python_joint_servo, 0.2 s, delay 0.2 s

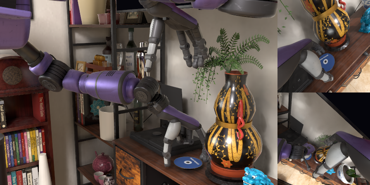R joints 82 36 -77 127 51 -98 84, 649 -137 447, 0 0 -100, 100 0 0, 168, tips 26 -18 216, 37 182 218, 7 183 219, -22 184 213, -49 181 180. L joints 43 8 -69 79 17 -60 54, 757 -107 39, -3 -12 -99, -96 28 0, 139, tips 26 1 218, 41 -165 219, 11 -165 219, -17 -70 115, -38 -68 105. Torso joints 679. Camera -89 -1060 594, 53 82 -21, 84 -54 -1
right.servo_j([1.435, 0.625, -1.350, 2.219, 0.895, -1.718, 1.469])
right.gripper.move(0.168)
right.move_thumb(0.026, -0.018, 0.216)
right.move_index(0.037, 0.182, 0.218)
right.move_middle(0.007, 0.183, 0.219)
right.move_ring(-0.022, 0.184, 0.213)
right.move_little(-0.049, 0.181, 0.180)
left.servo_j([0.756, 0.141, -1.208, 1.373, 0.301, -1.047, 0.945])
left.gripper.move(0.139)
left.move_thumb(0.026, 0.001, 0.218)
left.move_index(0.041, -0.165, 0.219)
left.move_middle(0.011, -0.165, 0.219)
left.move_ring(-0.017, -0.070, 0.115)
left.move_little(-0.038, -0.068, 0.105)
torso.move(0.679)

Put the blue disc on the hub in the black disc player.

right.servo_j([1.434, 0.626, -1.349, 2.218, 0.896, -1.717, 1.468])
left.servo_j([0.739, 0.139, -1.201, 1.360, 0.271, -1.017, 0.969])
left.gripper.move(0.140)
left.move_index(0.041, -0.165, 0.220)
left.move_ring(-0.018, -0.070, 0.115)
left.move_little(-0.037, -0.068, 0.105)
